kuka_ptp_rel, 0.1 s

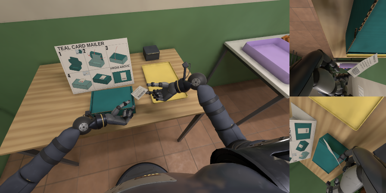R joints 7 31 -4 117 75 -76 122, 479 -132 966, 24 97 3, 21 -2 -98, 47, tips 15 4 124, 15 89 126, 6 43 74, -10 40 66, -21 39 60. L joints 18 38 -49 114 82 -33 164, 439 -27 920, 51 -83 23, 32 44 84, 12, tips 15 -27 125, 15 -66 126, 6 -44 74, -10 -40 66, -22 -39 60. Torso joints 712. Base. Head -15 54. Camera 121 -19 1414, 57 -15 -81, -25 -97 0

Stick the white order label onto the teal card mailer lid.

R: PTP_REL {A1 -0.19, A2 -0.05, A3 -0.02, A4 -0.12, A5 -0.05, A6 0.15, A7 -0.27}
R: GRIP(46.8)
L: PTP_REL {A1 -3.18, A2 -3.56, A3 3.65, A4 -0.48, A5 -2.71, A6 -3.12, A7 1.69}
L: GRIP(12.7)
SET_torso({t1 1.8})
